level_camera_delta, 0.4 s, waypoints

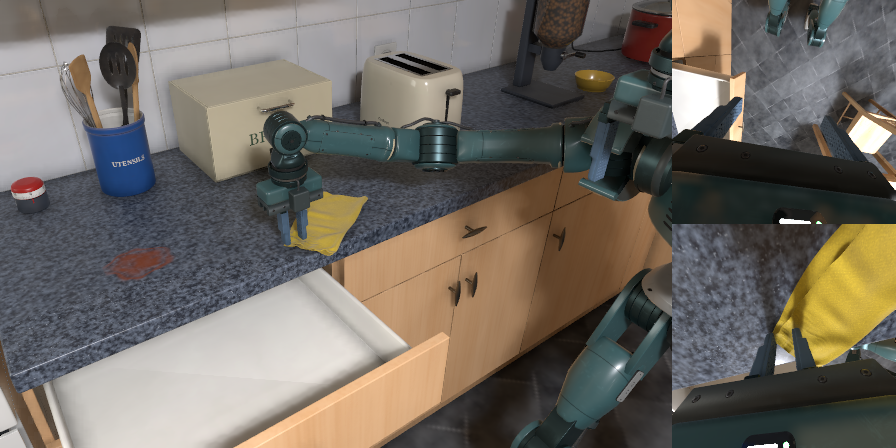R -83 575 870, 3 100 2, 85 -3 53, 24. L 348 302 546, 0 100 0, 57 0 -82, 110. Camera 1503, 0 54 84, 100 1 0

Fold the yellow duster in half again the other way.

R500506500 L500500500
